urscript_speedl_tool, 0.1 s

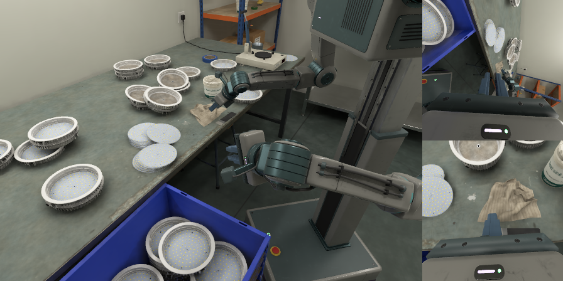R 2 584 1047, -53 77 36, 56 0 83, 0. L 51 409 503, -39 51 77, -20 -86 47, 12. Camera 1412, 0 59 81, 100 1 0

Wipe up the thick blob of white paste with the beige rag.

speedl(in_tool([0.009, 0.066, -0.032, 0.00, 0.00, 0.00]), a=5) # right
rq_move(254) # right
speedl(in_tool([0.000, 0.000, 0.000, 0.00, 0.00, 0.00]), a=5) # left
rq_move(226) # left
